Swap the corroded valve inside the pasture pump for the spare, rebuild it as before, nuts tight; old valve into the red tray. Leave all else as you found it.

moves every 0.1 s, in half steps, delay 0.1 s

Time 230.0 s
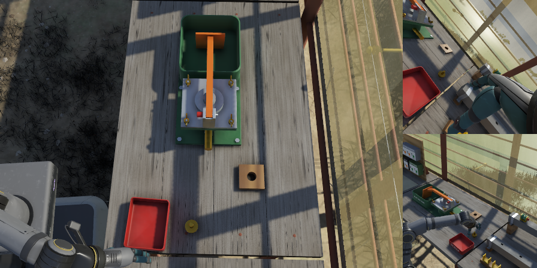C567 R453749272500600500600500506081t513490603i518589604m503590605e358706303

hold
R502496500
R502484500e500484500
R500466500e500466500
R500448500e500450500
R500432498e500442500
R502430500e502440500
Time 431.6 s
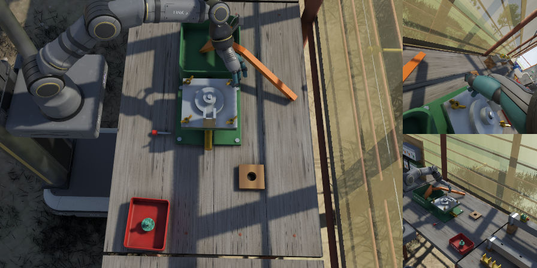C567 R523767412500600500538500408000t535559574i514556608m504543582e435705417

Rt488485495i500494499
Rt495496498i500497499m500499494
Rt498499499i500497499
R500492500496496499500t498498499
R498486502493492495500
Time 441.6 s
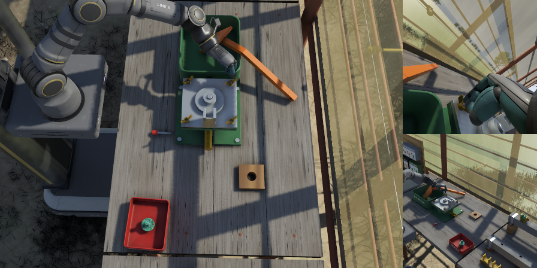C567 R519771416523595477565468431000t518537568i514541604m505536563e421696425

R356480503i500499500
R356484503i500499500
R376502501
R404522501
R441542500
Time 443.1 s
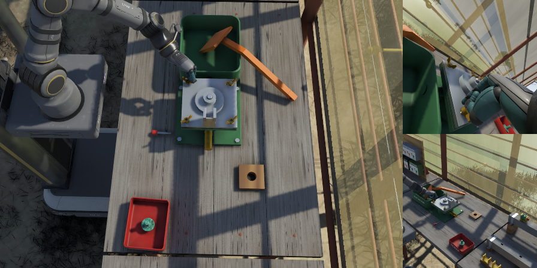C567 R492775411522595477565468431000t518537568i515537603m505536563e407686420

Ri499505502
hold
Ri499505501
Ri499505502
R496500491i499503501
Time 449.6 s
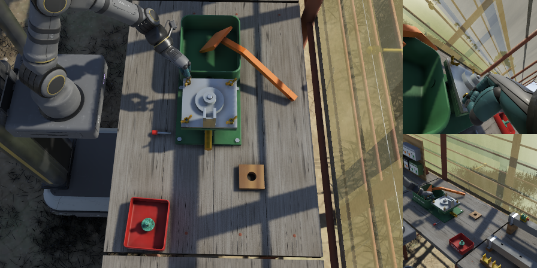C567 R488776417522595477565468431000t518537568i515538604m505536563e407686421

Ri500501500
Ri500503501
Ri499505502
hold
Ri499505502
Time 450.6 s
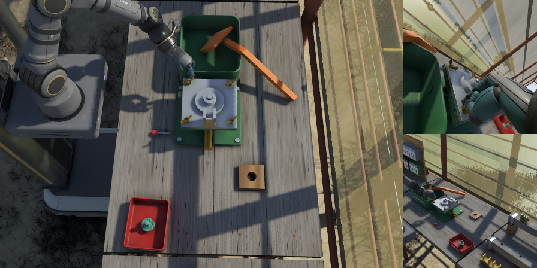C567 R490772416522595476564468430000t518537567i515539604m505536563e406685419

R495476417500542500500i499503501
R495488405500548500500
R494494401500550500500i500499500
R494496399500552500500i500499500
R495496399500552500500
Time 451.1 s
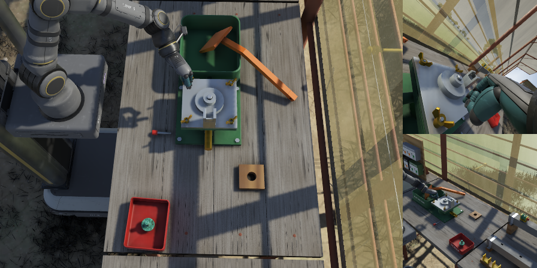C567 R489768400515595471542468415000t518537568i514541605m505536563e408685417

R495504405500550500500
R496516413500544500500
R495532436500532500500
R498544460
R506540478
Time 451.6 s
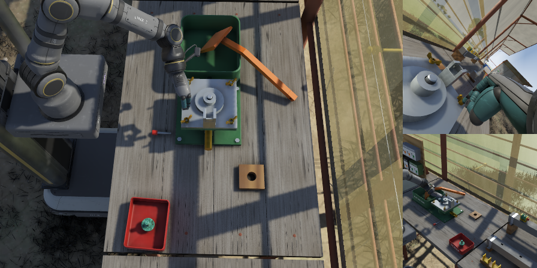C567 R487771384506595468516468407000t518537568i514540604m505536563e415689418

R517528484500504500500
R523514483
R523504475
R518500468
R510500461
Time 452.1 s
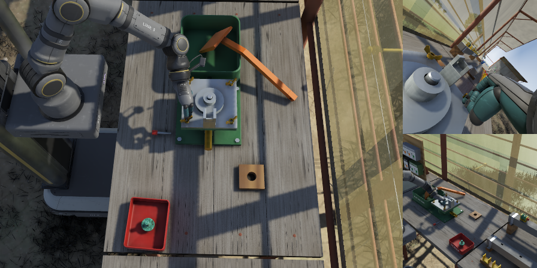C567 R490775380505595468513468406000t518537567i515538604m505536563e420692419

R503500467
hold
R499500486
hold
Ri499504501
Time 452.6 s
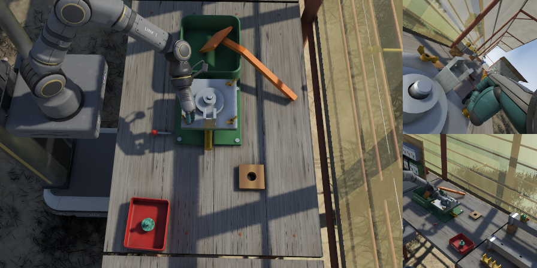C567 R491775376505595468514468406000t518537568i515537604m505536563e420692418

hold
hold
R487498488
R476498481i499505502
R463498481
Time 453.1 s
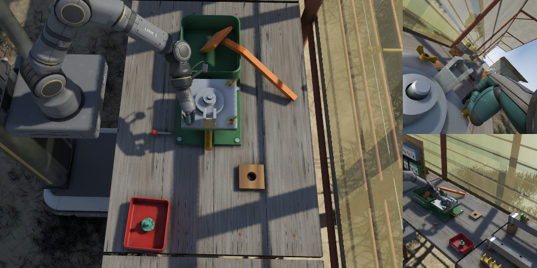C567 R490776375505595468514468406000t518537568i515537604m505536563e419691417

R458500492i499506502
R457500511i499506502
R463500528i499505501
R478500541
R494500548
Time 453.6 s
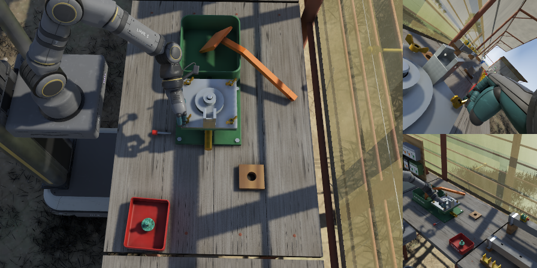C567 R483775376505595468514468406000t518537568i514545606m505536563e415688417

R514500546
R530500539i500498499
R543502522
R550502504i501496499
R549502482i500498499
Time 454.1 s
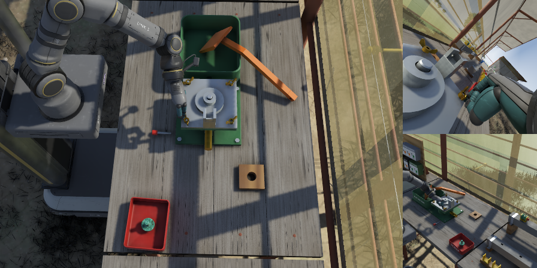C567 R486775383505595468513468406000t518537568i514542605m505536563e417691419

R537500464
R517500452
R499500447i500502500
R480500453i499505501
R466500464i499506502
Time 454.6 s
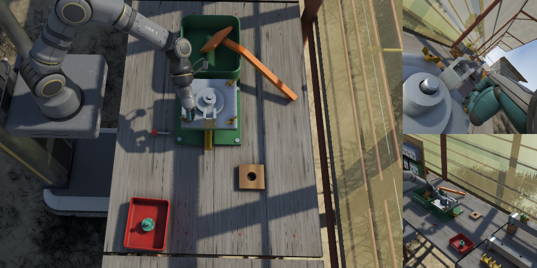C567 R491776376505595468514468406000t518537568i515536603m505536563e420692418

R454500483i499507502
R452500504
R458500523i499504501
R469502539i499504501
R487502548i499505501
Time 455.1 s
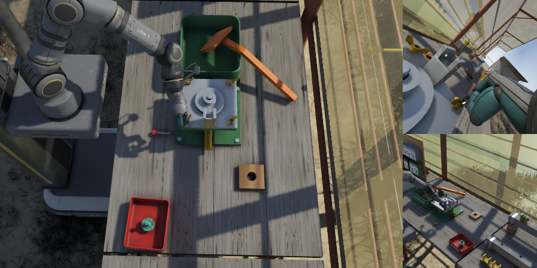C567 R484776374505595468514468406000t518537568i515540604m505536563e416689417

R504502550
R525500542
R537502529
R545502511i500499499
R551502491500498500500i500498499
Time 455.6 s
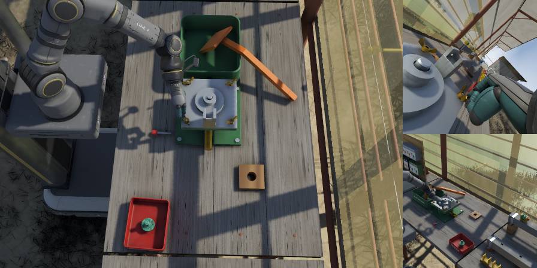C567 R484776382505595468513468406000t518537568i514544606m505536563e416690419

R541502469
R526500456i500502500
R506500448i500502500
R488500451
R470500461i500503500
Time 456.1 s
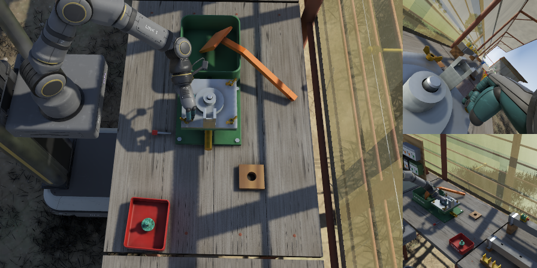C567 R491776377505595468514467406000t518537567i515537603m505536563e420692418

R456500476i499504501
R453500498
R454500516i499505501
R466500534i499505501
R481500545
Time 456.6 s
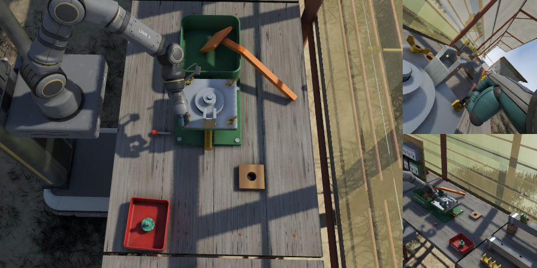C567 R485776374505595468514467406000t518537568i515538604m505536563e416689417

R500502549i499505501
R516502548i499505500
R532502534i499503500
R543502520i500501499
R551502498i500500499
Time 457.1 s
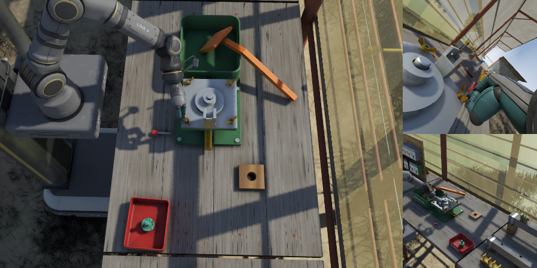C567 R484776381505594468513467406000t518537568i514545606m505536563e416690419

R548502476i500500499
R530502459
R512500451
R492500451i499503500
R475500456i499505501
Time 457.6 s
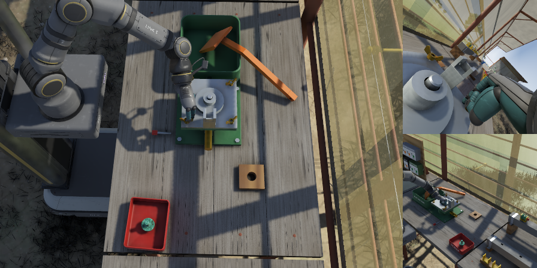C567 R491776378505595468514467406000t518537567i515538604m505536563e420692419

R461500471i499505501
R453500489i499506501
R453500512i499506501
R459500527i499507501
R474500542i499507501
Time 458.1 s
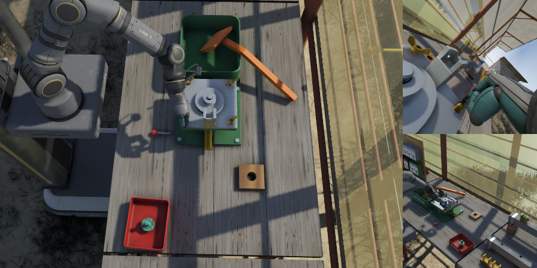C567 R485776374505595468514467406000t518537568i514540604m505536563e416689417

R492502549i499507501
R512502547
R528502537
R541502518i499502500
R546502503
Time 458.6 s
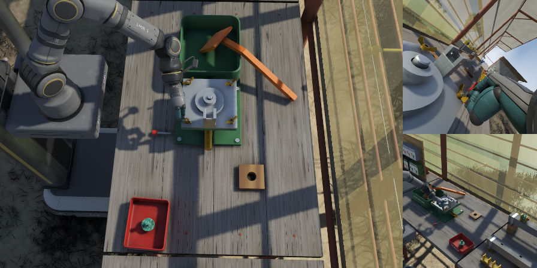C567 R484776381504594467513467406000t518537568i513547606m505536563e417690419

R546502497i500501500
Ri500502500
Ri499503500
Ri499504500
Ri499505501
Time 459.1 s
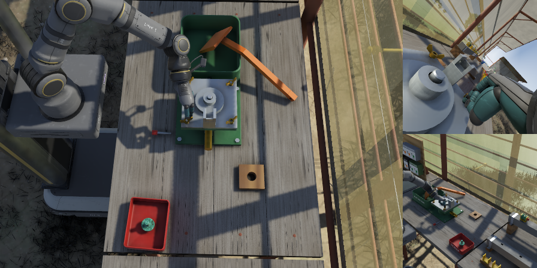C567 R490777381505595468514467406000t518537568i514540604m505536563e420692420

Ri499506501
R502496498i499507501
R498482498i499507501
R496462501i499508501
R496434499
R502412498i499508501
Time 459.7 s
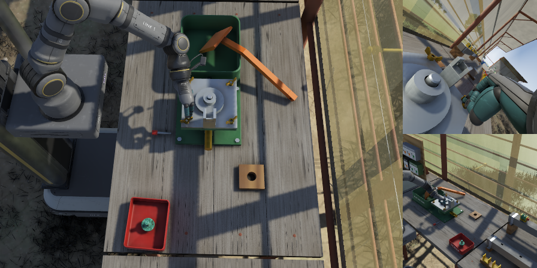C567 R489772382505595468514467406000t518537568i514542605m505536563e417690419

R529400490i499505501
R558400482i500499500
R590410473i500497499
R612426467
R625454462
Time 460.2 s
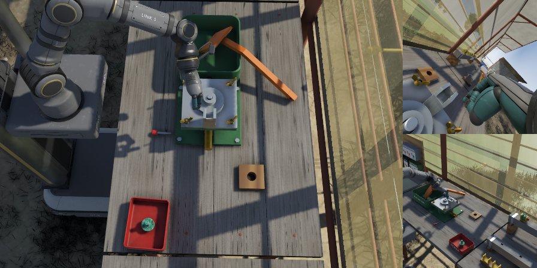C567 R500755379505595468514468406000t518537568i514541605m505536563e419690416

R627488462
R612536467
R587580474
R554606483
R529616490
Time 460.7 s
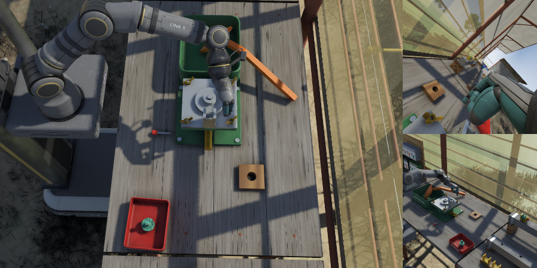C567 R520760373504595468514468406000t518537568i514541605m505536563e435705415

R511600496
R502580498
R490550502
R481528508
R475512517
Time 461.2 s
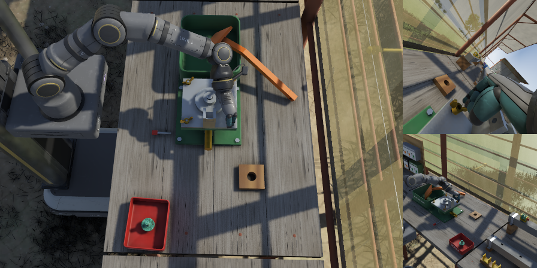C567 R520775373505595468514467406000t518537568i514541605m505536563e439711417

R477504527
R486500533i500499500
R495500536i500499500
R500498529
Ri501496499
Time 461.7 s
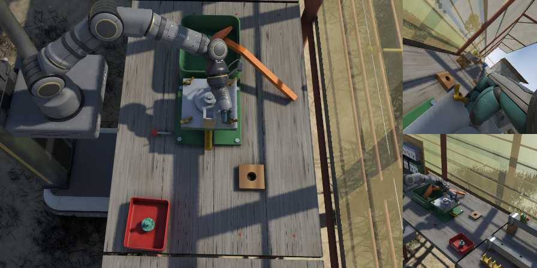C567 R518775377505595468514467406000t518537568i514544606m505536563e437709419

hold
R501500506i501495498
Ri501494498
Ri500495498
Ri501491497
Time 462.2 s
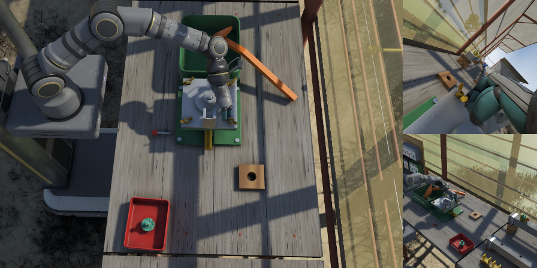C567 R518775379505595468514467406000t518537568i514543605m505536563e437710419

R508498509
R518500517
R531500520i501495498
R542500514
R544500495
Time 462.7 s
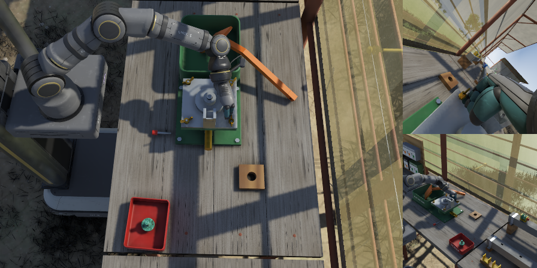C567 R520775381505595468514468406000t518537567i515538604m505536563e438711420

R539500473i500497499
R526500458i500499499
R510500451
R492500451
R473500459t500501500i500502501
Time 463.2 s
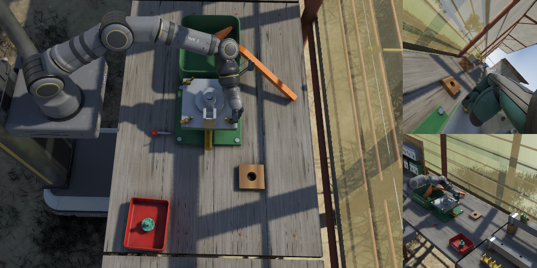C567 R526776376505595468514468406000t518536568i515534602m505536563e442717416

R459500472i499503501
R451500490
R453500510i499503501
R461500528i499504501
R476500544i499503501
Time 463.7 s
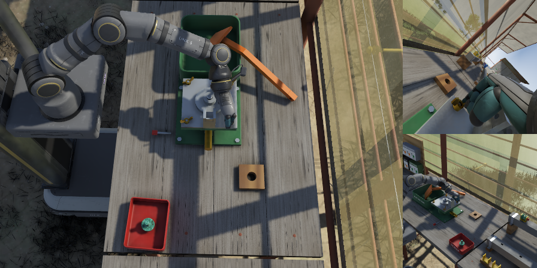C567 R519776374505595468514468406000t518537568i515538604m505536563e438710418

R494500550i499504501
R512500547i499504501
R528500539i499503501
R539502523
R548502504i500499500
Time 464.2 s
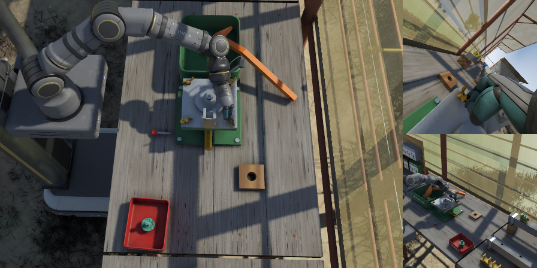C567 R520776381504595468513467406000t518537568i514544606m505536563e438712420

R549502482
R535502462i500498499
R517500452i500499500
R497500447
R478500453
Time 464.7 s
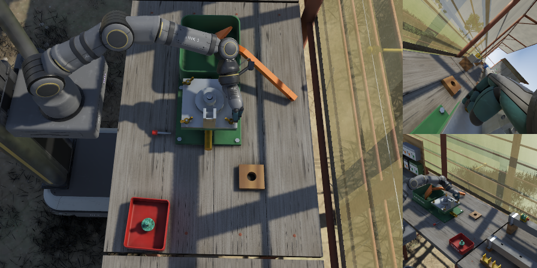C567 R526776377505595468514468406000t518537568i515538604m505536563e442718417

R462500465i499504501
R454500485i499505502
R452500506i499505502
R458500523
R469500539
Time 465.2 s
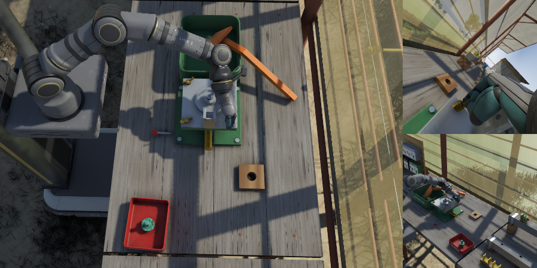C567 R519776374505595468514467406000t518537568i514542605m505536563e438710418

R489500547
R508498549
R527500541
R539500529
R547500509
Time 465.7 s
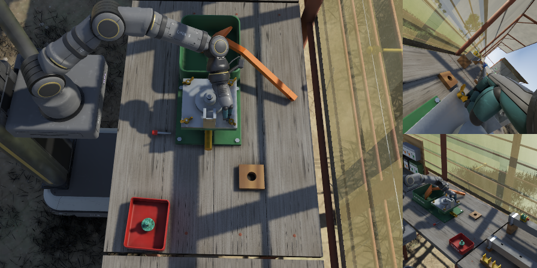C567 R519776381504595468513467406000t518537568i514545606m505536563e438712420

R553500489i501496499
R540502467i501496499
R525502452i500497499
R503500446
R484500450
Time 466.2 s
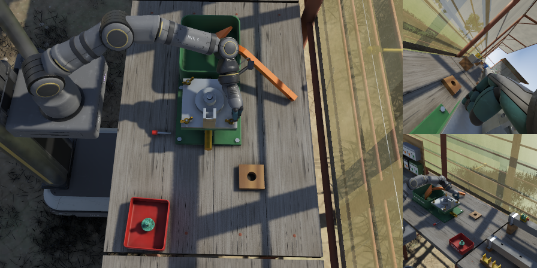C567 R526776377505595468514468406000t518537568i515536603m505536563e442718416

R468500462
R457500478
R453500498i499503501
R454500516i499504501
R466500534i499503501
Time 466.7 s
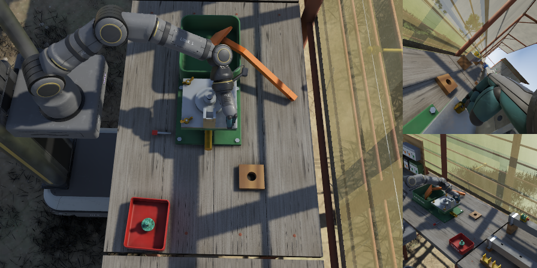C567 R520776373505595468514467406000t518537568i515538604m505536563e438711418

R481500547i499503501
R500500549i499503501
R518500545
R534500534
R544502517i500498499
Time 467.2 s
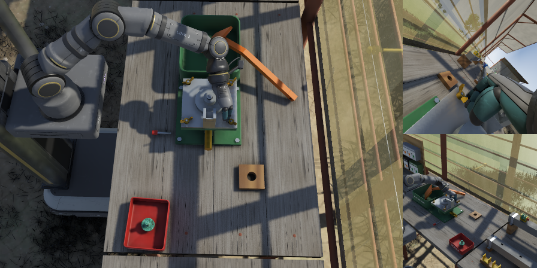C567 R519776380505595468513467406000t518537568i514546606m505536563e437711420

R550502496i500497499
R546504474i500497499
R528502457
R510500449
R490500451i500501500
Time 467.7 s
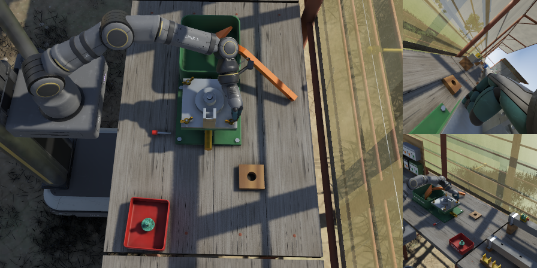C567 R526777377505595468514468406000t518537568i515537603m505536563e442718417

R473500457
R460500474i500502501
R453498491i499504501
R460498502
Ri499504501
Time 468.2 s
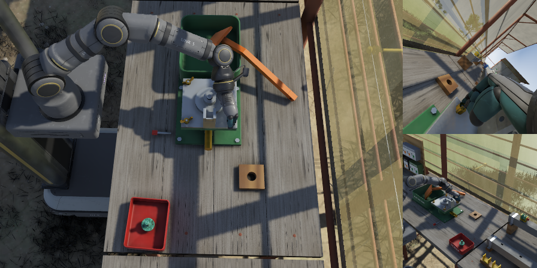C567 R521776373505595468514467406000t518537568i515538604m505536563e439712418

R482500504i499504501
Ri499505501
hold
Ri499505501
Ri499505501
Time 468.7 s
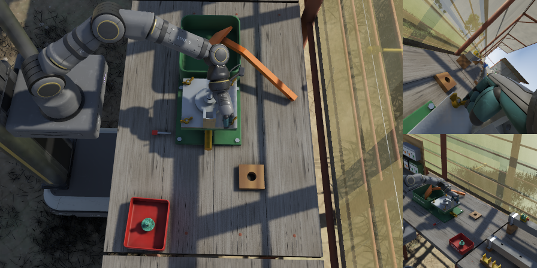C567 R519776373505595468514467406000t518537568i514540605m505536563e438710418

R497500505
R494500511
R493500518
R493500524i500502500
R495500526i500500499e496496503
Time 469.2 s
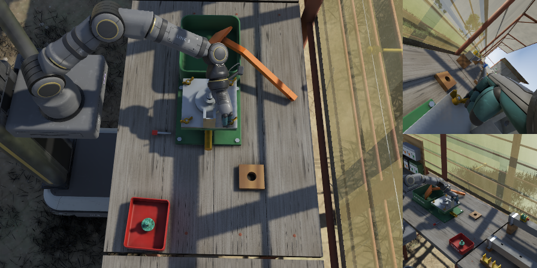C567 R518777375505595468514467406000t518537568i514545606m505536563e437710419

R497500527
R501500526
R505500524i500497499
R508500519i501496499
Ri501495498
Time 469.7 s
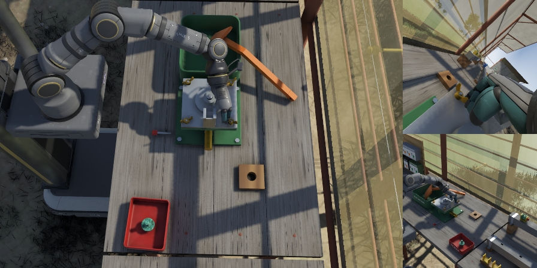C567 R518777378505595468514467406000t518537568i514546606m505536563e437710419

Ri501494498
hold
Ri501492497
R502500508i502491496
Ri502490496
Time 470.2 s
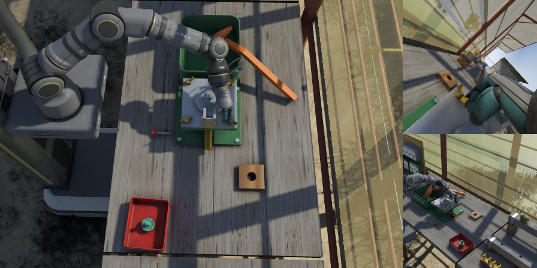C567 R518776379505595468513467406000t518537568i514545606m505536563e437711419

Ri502490496
R501494506i501491496
R497482496i501491496
R487460499500494500500
R476432511500484500500i501493497
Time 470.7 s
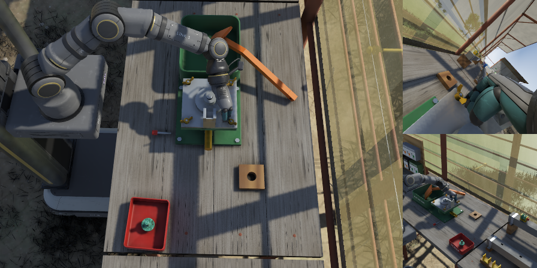C567 R518775378505595468514468406000t518537568i515539604m505536563e437709419

R460416533500474500500i501494497
R441420553500462500500i501497498
R424444569500454500500i500501500
R411480584500450500500i500502501
R402512592500448500500i499504502
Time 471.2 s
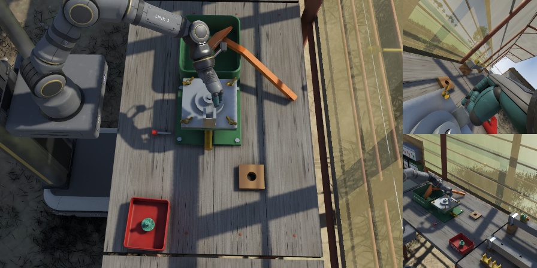C567 R509762386512594469532467411000t518537568i516535602m505536563e424695420

R397534597500448502500i499503501
R399546594500450502500i499503501
R408552586500454502500i500501500
R427556570500462502500
R454558544i500501500
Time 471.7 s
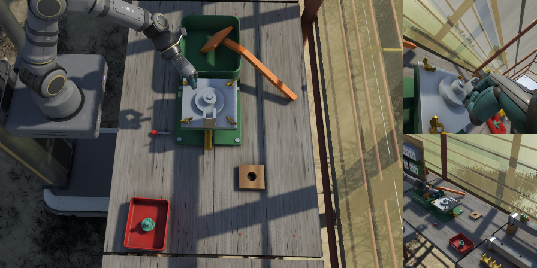C567 R490770405522594475561467428000t518537568i515538604m505536563e404684417

R472552524
R480536512i499503501
R480518512
R480508514i500501501
R483502518i500501500
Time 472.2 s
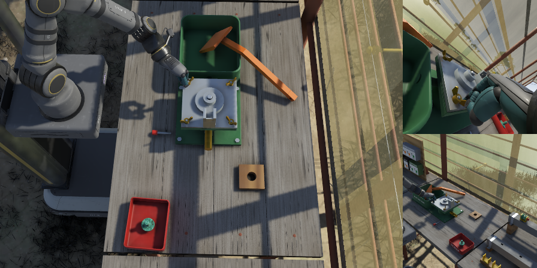C567 R485776410523594476565467431000t518537568i514541605m505536563e404684419

R488502521i500499500
R491500524i500496499
R497500523i501493498
R501500522
R504500522i502490497
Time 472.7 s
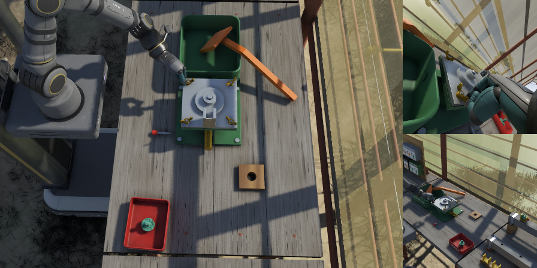C567 R483776413522594476564467431000t518537568i513548607m505536563e403685420

R506500519i502488497
Ri502487496
Ri502486496
Ri502486496
Ri502486495
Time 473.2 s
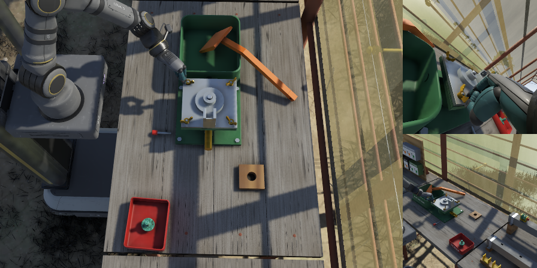C567 R484776413522594476564467431000t518537568i513547606m505536563e404685421

Ri503485495
Ri502487496
R503500514i502486495
R501490506i502485495
R497476496i503485494
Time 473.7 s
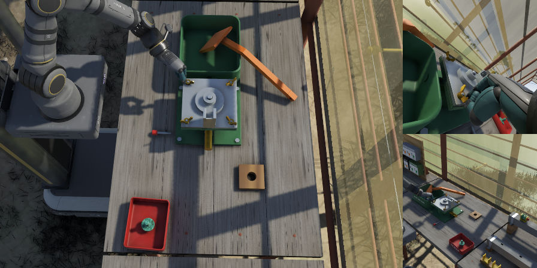C567 R484776413522594476564467431000t518537568i514544606m505536563e404685421

R498456488502500500500i503484494
R500442482502508500500i503485494
R505448464502520500500i502487494
R510466441500534500500i501495498
R513484424500542500500i499504502
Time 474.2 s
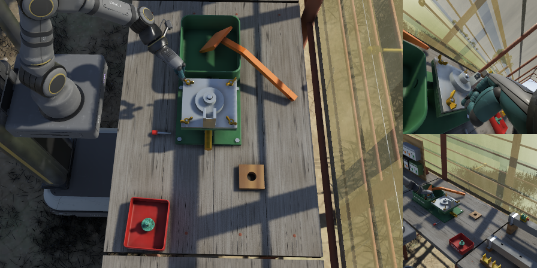C567 R484768409521595475559468426000t518536568i516532601m505536563e401682415

R515494415498546500500i499506503
R515498413500548500500i499502501
R515500413500550500500i499502501
R515500413500550500500i499503501
R515502415500548500500i500502501
